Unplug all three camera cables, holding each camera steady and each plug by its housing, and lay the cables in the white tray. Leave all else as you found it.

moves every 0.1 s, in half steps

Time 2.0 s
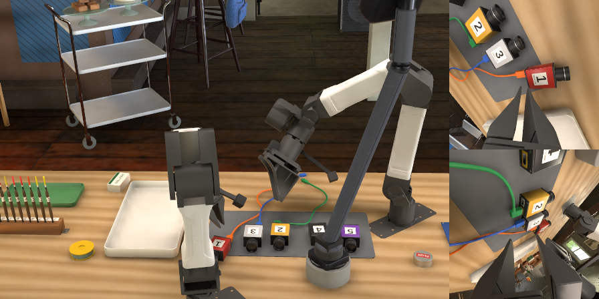C527 R515713592445568452524458413041 L484714570517594530430533437010

R396518439535396541497 L484510458487438516497
R398524440531396543500 L485508460490442515500
R403530440527398543500 L487508464493448514500
R415530447523408539500 L490506472494458512500
R429526459517426532500 L493506478495468509500
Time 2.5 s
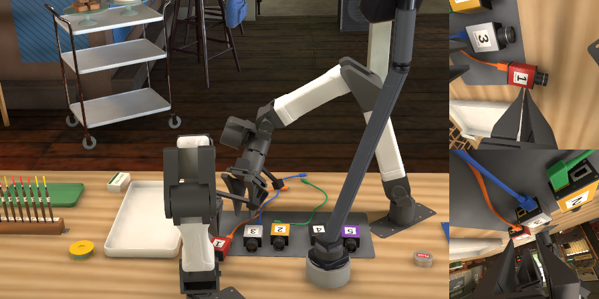C527 R494718581467567433586493450038 L481715562496596526457522413004

R454518471509452521500 L495506488497480505500
R476510485504474509497 L497506492498490504505
R490506493501490503497 L498502495499496502505
hold
hold
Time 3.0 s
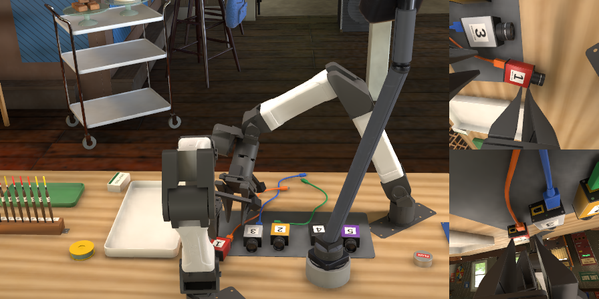C527 R490719579473567431593500463035 L481716561492596525462521410008

hold
R489512492499498502500 L502512501
R481524485498498504500 L504520505500498500503
R477530479 L505530507501498498503
R482530475 L504534509501498498496
R489530474 L504534509
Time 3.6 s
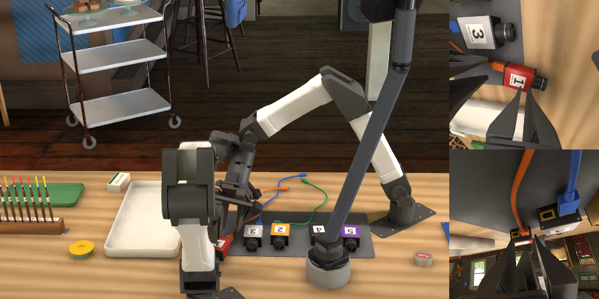C527 R487724576472566430593502464035 L482720562493596526463522410009

R493532474500500500500 L504530509501498498500
R498526483 L503520506
R500518491 L503512504
hold
hold
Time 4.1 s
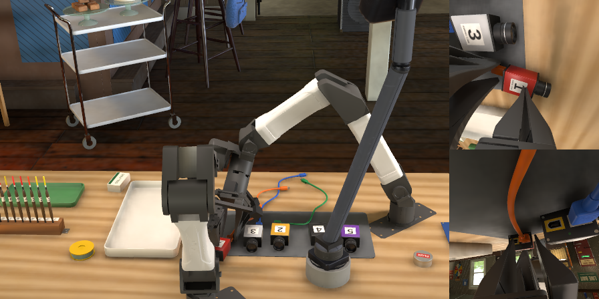C527 R486727573472566430593502464035 L482723563493596526464522409001

hold
hold
R503506499501500498465
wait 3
R500506509504502497500 L498516486493500501500
R502506526508508497500 L494530456479500505500
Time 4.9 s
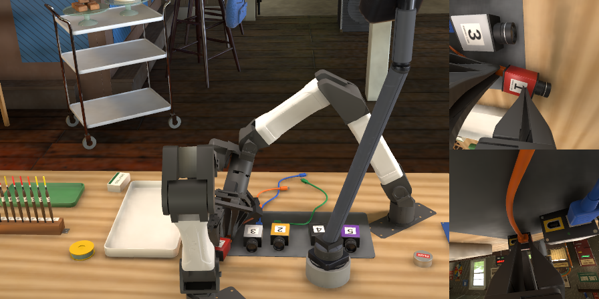C527 R486727573471566430593502464015 L482723563493596526464522409001

R505506543513512496500 L488544428466502509500
R508508563519516494500 L479556401453502512500
R509510582523520491500 L473564382444502516500
R512512599529524488500 L470570363436504519500
R514514611532528487500 L463574346430504522500
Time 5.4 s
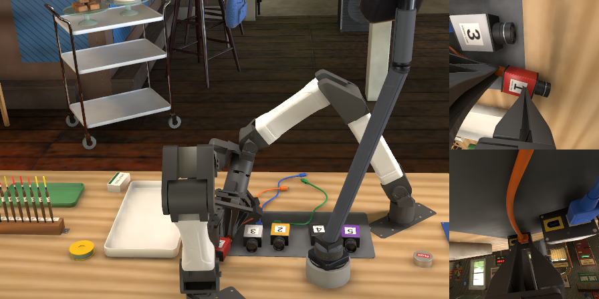C527 R486727574471567431593502463015 L482724561493597523464519409001

R516516626535532484500 L459578332424506524500
R517516631537534485500 L456576326422506525500
hold
hold
R522518640541536483500
R523518650543538482500
R523518650
R523518650
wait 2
R519518650544544489500
R515518652547548493500
R515518652545548492500 L456576326
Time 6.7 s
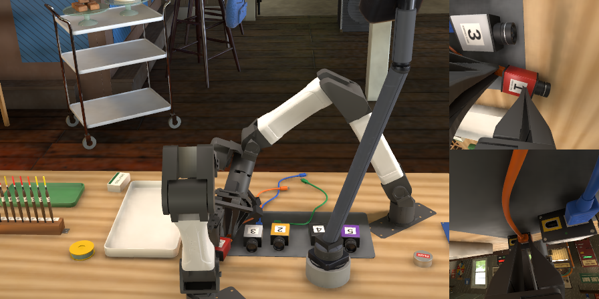C527 R486727575468567433592504460015 L482724562494597523464519409000

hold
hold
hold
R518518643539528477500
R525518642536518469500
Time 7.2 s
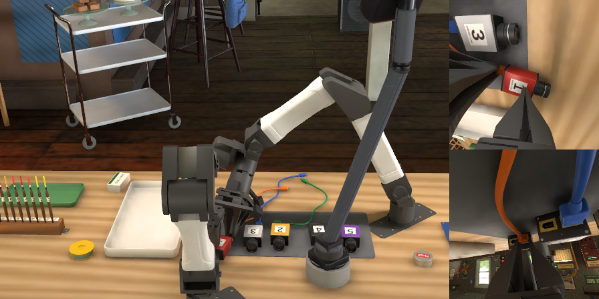C527 R487727576467568434591504458015 L483724562494597524464520409000

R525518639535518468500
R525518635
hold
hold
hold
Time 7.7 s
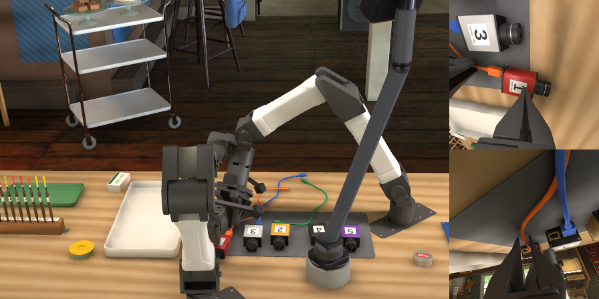C527 R489730591472577443588497453010 L483724563494597525464521409000

hold
hold
R506496514509504496527
hold
R504498513510502498500
